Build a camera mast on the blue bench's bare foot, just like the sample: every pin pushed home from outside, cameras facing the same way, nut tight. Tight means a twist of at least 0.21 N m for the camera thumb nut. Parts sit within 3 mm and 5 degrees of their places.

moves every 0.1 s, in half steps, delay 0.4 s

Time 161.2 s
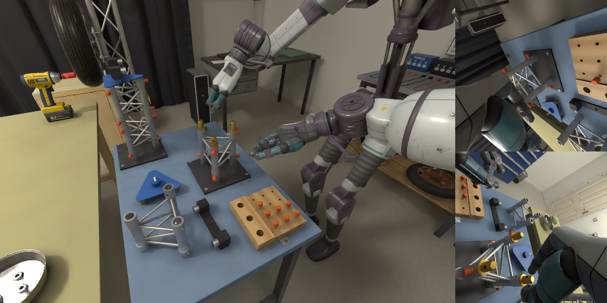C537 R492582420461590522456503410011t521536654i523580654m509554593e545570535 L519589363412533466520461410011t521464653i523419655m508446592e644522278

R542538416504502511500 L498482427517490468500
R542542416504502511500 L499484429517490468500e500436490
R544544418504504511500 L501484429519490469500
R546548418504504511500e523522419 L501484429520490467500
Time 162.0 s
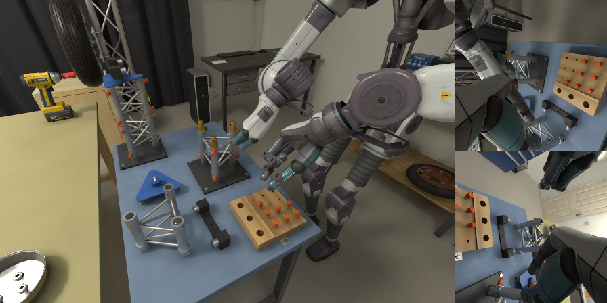C537 R508597385449580532450503413011t521536654i523580654m509554593e552584499 L521582334440574469518476405011t521464653i523419655m508446592e647495272

R539568444503504509500e537512447 L511492429519488469500
R533570459501502506500e532510463 L514494427519488471500
R520564477499502504500 L517496422519488471500
R507556493500500502500 L521496420519488471500
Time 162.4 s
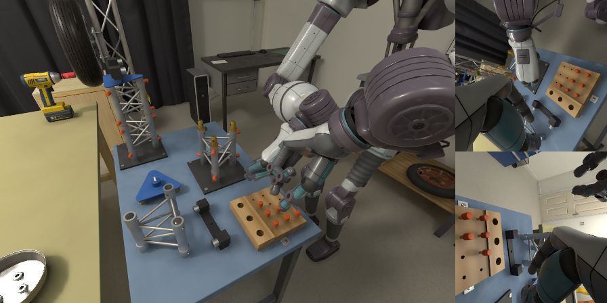C537 R518609368445575536447502416011t521536654i523580654m509554593e558588482 L524580319461590478521486403011t521464653i523419655m508446592e648491272

R500544502 L522496427516488476500
R500536502 L521500434511490480500
R502524500 L518502448506494485500
L512502465501496492500
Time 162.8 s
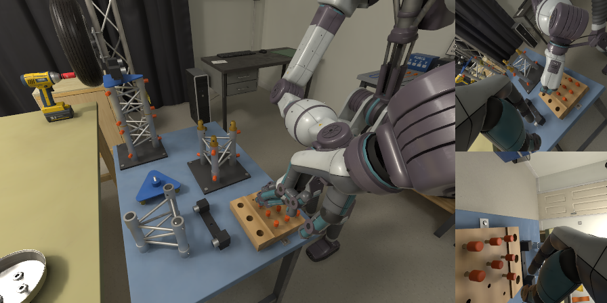C537 R525624358442571540444500417011t521536654i523580654m509554593e566590472 L529578302486599492528497404011t521464653i523419655m508446592e646491272

L507502481499498496500
hold
hold
L500500500500500500500
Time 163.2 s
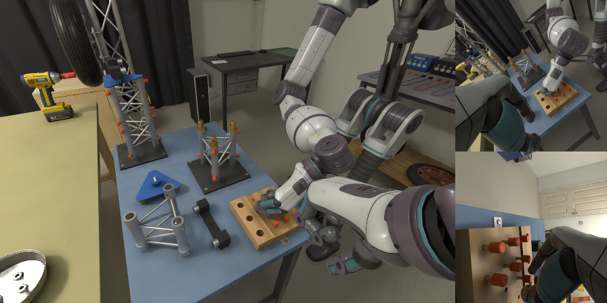C537 R525631358442571539444500417011t521536654i523580654m509554593e567591473 L533577291498600500533501406011t521464653i523419655m508446592e645492272

hold
Rt500504500i500499501
R498500502t500506500i500497501
R498500502500500502500i500496500
